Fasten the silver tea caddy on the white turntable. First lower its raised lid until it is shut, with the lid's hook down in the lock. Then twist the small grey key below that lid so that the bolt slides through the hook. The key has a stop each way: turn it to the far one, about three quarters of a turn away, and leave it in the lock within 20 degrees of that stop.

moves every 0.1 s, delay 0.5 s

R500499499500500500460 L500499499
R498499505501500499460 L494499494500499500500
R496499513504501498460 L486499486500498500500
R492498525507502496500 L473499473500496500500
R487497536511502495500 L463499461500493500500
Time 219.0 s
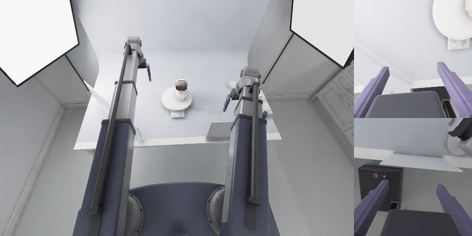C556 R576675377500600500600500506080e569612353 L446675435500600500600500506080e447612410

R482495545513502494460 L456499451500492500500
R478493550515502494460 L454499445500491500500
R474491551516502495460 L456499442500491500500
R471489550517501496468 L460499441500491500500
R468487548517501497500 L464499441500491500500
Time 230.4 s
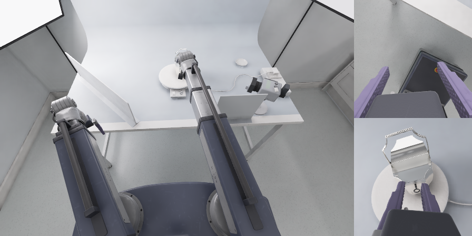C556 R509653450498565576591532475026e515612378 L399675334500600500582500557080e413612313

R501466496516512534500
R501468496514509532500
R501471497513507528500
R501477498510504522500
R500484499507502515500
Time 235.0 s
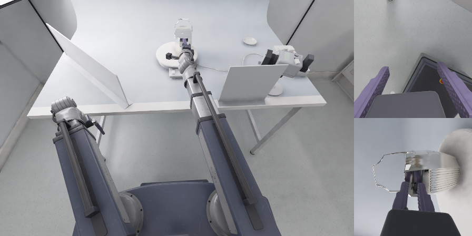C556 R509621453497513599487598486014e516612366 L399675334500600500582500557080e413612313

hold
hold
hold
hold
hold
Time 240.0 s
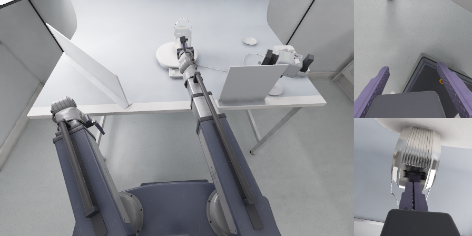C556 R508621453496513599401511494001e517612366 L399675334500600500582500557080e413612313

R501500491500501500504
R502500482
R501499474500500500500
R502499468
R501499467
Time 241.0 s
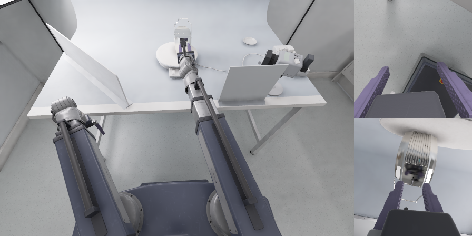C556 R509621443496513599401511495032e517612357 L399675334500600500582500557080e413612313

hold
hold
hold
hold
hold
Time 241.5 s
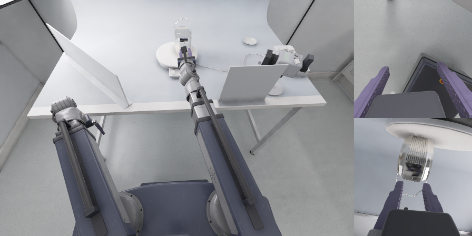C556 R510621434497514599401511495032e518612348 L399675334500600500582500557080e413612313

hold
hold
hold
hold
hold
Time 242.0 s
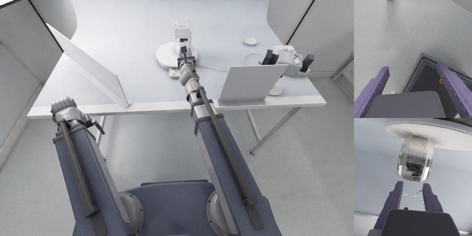C556 R510621434496513599401511495032e518612348 L399675334500600500582500557080e413612313

hold
hold
hold
hold
hold
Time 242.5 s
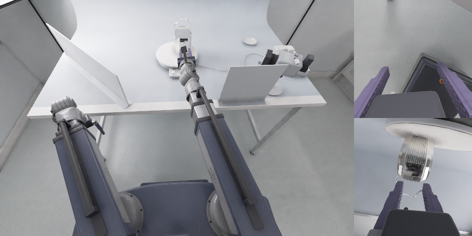C556 R510621434496513599401511495032e518612348 L399675334500600500582500557080e413612313

done
